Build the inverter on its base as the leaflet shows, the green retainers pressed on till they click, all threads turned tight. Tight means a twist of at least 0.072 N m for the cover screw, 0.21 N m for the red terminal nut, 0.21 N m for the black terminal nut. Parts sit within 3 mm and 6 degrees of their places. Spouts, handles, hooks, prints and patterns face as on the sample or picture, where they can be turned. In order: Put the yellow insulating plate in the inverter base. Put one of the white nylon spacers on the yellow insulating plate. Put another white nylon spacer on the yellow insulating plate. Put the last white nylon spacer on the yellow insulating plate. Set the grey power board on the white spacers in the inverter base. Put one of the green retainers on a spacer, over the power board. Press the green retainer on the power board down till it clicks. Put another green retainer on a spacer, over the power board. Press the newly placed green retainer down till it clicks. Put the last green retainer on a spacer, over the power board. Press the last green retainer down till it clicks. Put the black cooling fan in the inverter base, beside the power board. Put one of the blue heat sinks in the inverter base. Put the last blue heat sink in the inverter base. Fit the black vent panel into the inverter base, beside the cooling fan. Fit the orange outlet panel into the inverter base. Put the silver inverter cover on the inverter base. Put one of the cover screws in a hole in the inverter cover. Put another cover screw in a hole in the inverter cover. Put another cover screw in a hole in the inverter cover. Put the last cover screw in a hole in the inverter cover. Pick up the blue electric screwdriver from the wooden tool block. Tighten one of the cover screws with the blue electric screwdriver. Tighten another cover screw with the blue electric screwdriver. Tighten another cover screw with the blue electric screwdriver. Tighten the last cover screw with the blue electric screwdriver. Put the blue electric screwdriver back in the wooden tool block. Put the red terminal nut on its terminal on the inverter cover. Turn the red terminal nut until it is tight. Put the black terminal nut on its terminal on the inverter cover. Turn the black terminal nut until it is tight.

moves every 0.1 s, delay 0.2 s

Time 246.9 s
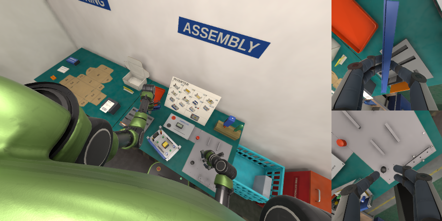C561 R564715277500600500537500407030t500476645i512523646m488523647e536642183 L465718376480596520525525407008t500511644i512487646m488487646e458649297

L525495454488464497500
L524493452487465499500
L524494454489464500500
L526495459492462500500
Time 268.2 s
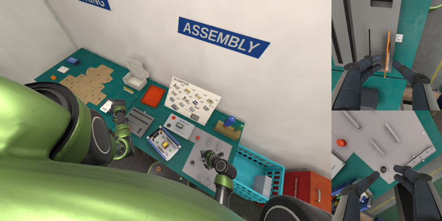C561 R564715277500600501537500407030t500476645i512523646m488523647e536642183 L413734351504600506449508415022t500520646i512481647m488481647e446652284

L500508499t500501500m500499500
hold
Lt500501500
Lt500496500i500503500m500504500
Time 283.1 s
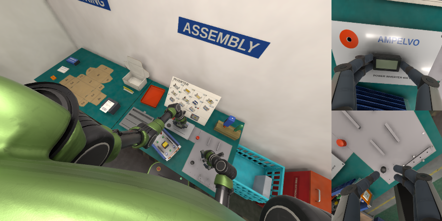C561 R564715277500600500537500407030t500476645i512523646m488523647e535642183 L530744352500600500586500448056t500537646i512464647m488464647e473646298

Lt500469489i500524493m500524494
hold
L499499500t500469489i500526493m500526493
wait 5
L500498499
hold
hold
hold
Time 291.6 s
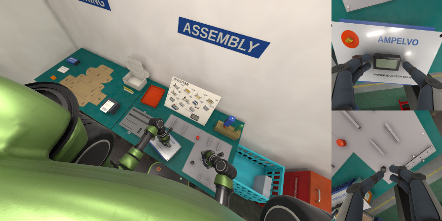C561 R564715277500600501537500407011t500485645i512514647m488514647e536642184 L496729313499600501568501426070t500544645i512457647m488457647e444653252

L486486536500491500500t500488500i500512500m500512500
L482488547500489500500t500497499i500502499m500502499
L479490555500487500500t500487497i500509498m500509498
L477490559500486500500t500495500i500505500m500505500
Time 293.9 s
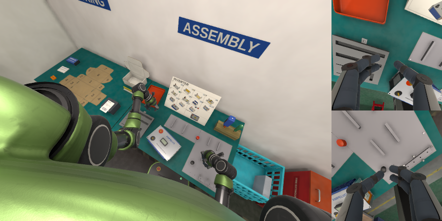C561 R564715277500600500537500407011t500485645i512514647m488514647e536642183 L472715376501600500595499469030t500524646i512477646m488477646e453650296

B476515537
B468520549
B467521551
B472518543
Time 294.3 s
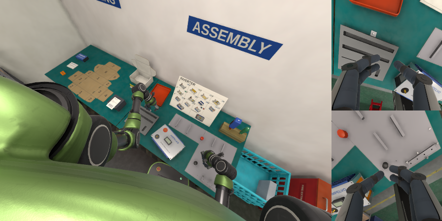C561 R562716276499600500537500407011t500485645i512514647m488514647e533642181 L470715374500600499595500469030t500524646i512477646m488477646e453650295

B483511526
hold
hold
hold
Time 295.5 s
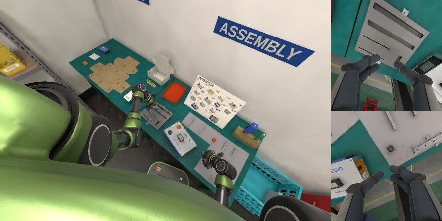C561 R565715277500600501537500407011t500485645i512514647m488514647e537642184 L473715376501600500595499469030t500524646i512477646m488477646e454650296

hold
hold
R504499507
R511500518
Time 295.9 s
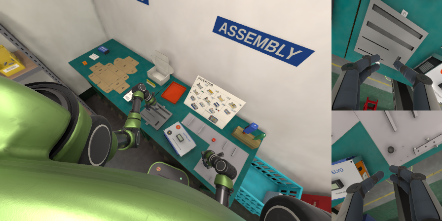C561 R564716277500600500537500407011t500485645i512514647m488514647e535642183 L472715376501600499595499469030t500524646i512477646m488477646e453650295

R521500532499499500500
R527500543
R533500551
R537501551499499500500
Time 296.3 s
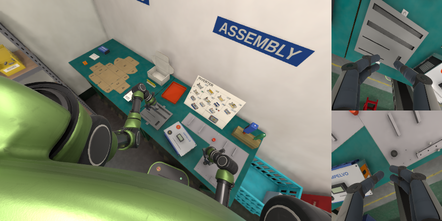C561 R568716284500600500538500407011t500485645i512514647m488514647e538645189 L472715376501600500595499469030t500524646i512477646m488477646e453650296

R542507530497498500500
R545514502496497500500
R544521473495496500500
R540523454495496500500
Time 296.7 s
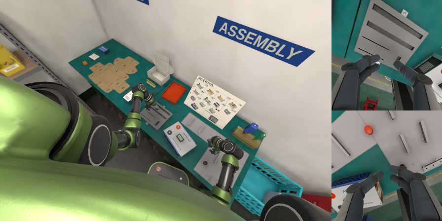C561 R581717297500600497539498408011t500485645i512514647m488514647e544652206 L472715375501600499595499469030t500524646i512477646m488477646e453650295

R536524445495496500500
R533525442495496500500
R528525440495496500500
R521525438495497500500
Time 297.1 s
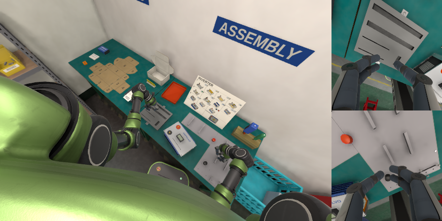C561 R594725284500600492544493410011t500485645i512514647m488514647e542652212 L472715375501600500595499469030t500524646i512477646m488477646e453650295

R507523435
R494521433
R483519432498499499500
R478518434
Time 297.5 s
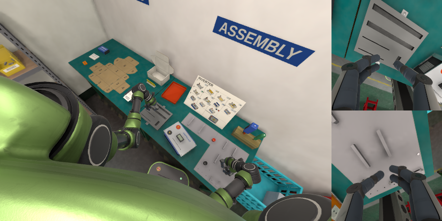C561 R600733263499599488546490412011t500485645i512514647m488514647e537652215 L472715375501600499595499469030t500524646i512477646m488477646e453650295

R477516440
R479515448
R483511459
R487508470
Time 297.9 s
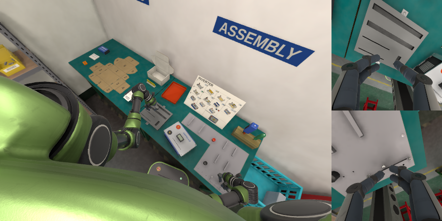C561 R594739242500599488547489412011t500485645i512514647m488514647e525649220 L472715376501600500595499469030t500524646i512477646m488477646e453650296

R492505481
hold
hold
hold
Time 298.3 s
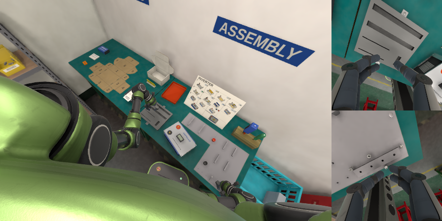C561 R590742233500599487547489412011t500485645i512514647m488514647e520648227 L472715376501600499595499469030t500524646i512477646m488477646e453650295

hold
hold
R501506500500500501500
R501513500
R501516500
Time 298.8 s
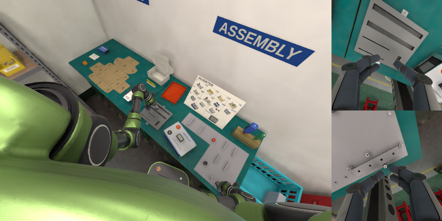C561 R590742232500599487547488412011t500485645i512514647m488514647e520648227 L472715376501600500595499469030t500524646i512477646m488477646e453650296

R500514499
R500509499
R500504499
hold
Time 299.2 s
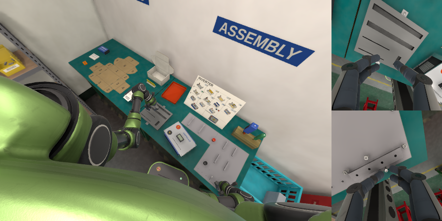C561 R590747233499599487547488412011t500485645i512514647m488514647e523649227 L472715376501600500595499469030t500524646i512477646m488477646e453650296

hold
Rt500504500i500495500m500495500
Rt500505500m500494500
Rt500505500i500494500m500494500
Rt500505500i500494500m500494500
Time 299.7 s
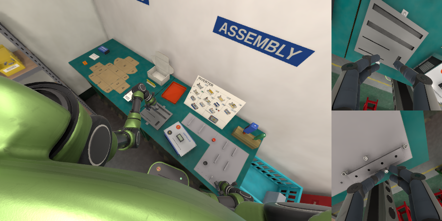C561 R590747233499599487547488412008t500487645i512512647m488512647e523649227 L472715376501600500595499469030t500524646i512477646m488477646e453650296

Rt500501499i500498499m500499499
Rt500500499
hold
Ri500499499
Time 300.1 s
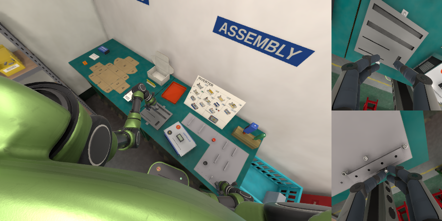C561 R590747233499599487547488412001t500490646i512510648m488506647e523649227 L472715376501600500595499469030t500524646i512477646m488477646e453650296

hold
hold
R499496498
R499492497
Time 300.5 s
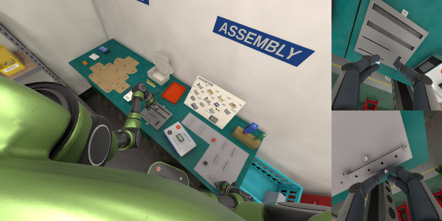C561 R590747233499599487547488412003t500489645i512510647m488508646e523649227 L472715376501600500595499469030t500524646i512477646m488477646e453650296

R503487498
R509484501
R519478507
R528471512
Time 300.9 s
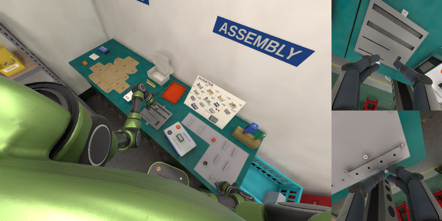C561 R590744232499599487547489412003t500489645i512510647m488508646e522648227 L472715376501600500595499469030t500524646i512477646m488477646e453650296

R536464520
R536462527
R521468540500499500500
R501478552501498500500
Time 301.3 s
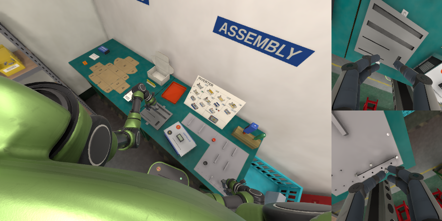C561 R600735237500599486547488413003t500489645i512510647m488508646e526650225 L472715376501600500595499469030t500524646i512477646m488477646e453650296

R482488559501497500500
R471494562501497500500
R466498562501497500500
R464500562
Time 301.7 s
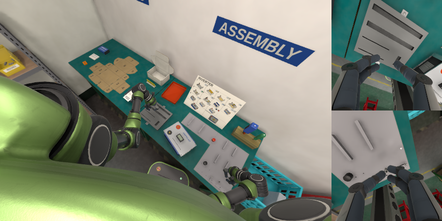C561 R600727254500599486549488414003t500489645i512510647m488508646e530651218 L472715376501600500595499469030t500524646i512477646m488477646e453650295

R465501562502498500500
R465501562501498500500
R465501562501497500500
R465500562
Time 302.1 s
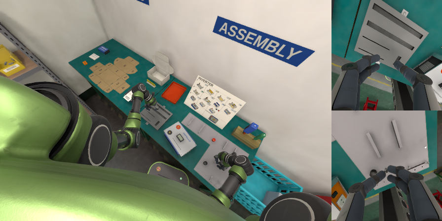C561 R589727275501599486551487415003t500489645i512510647m488508646e536651209 L472715376501600500595499469030t500524646i512477646m488477646e453650296

R464500562502497501500
R464500562
R465500562501497501500
R465500562
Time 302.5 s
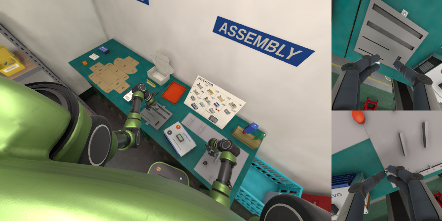C561 R578727296501599486554488417003t500489645i512510647m488508646e547653212 L472715376501600500595499469030t500524646i512477646m488477646e453650295

R466500562501497500500
R465500561
R463499560501497500500
R460499558
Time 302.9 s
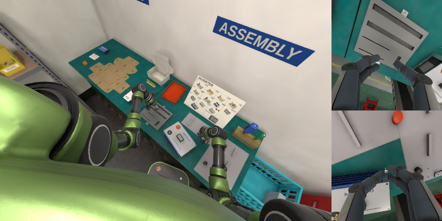C561 R566727317502599486557488419003t500489645i512510647m488508646e555654225 L472715375501600500595499469030t500524646i512477646m488477646e453650295

R454499552501498501500
R448499546501498501500
R443499540501498500500
R441498535501498500500
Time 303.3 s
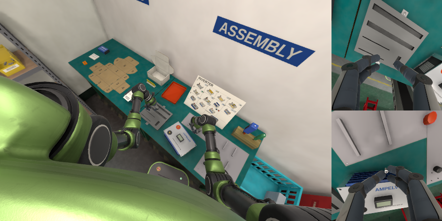C561 R553728336502599486559488420003t500489645i512510647m488508646e556653243 L472715375501600500595499469030t500524646i512477646m488477646e453650295

R444499530501498500500
R450499526
R462501520
R474502514501499501500
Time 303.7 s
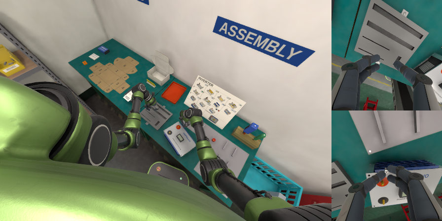C561 R534728348503599487561488421003t500489645i512510647m488508646e552649256 L472715375501600500595499469030t500524646i512477646m488477646e453650295

R486502507
hold
hold
hold
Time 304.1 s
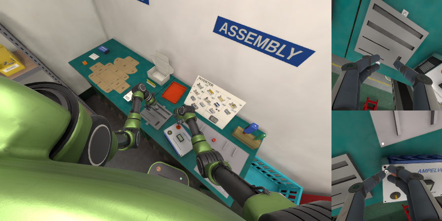C561 R525728353503599487562488422003t500489645i512510647m488508646e549646264 L472715375501600499595499469030t500524646i512477646m488477646e453650295

R501499499500500500500
hold
R501501499
R501504498
R502507498
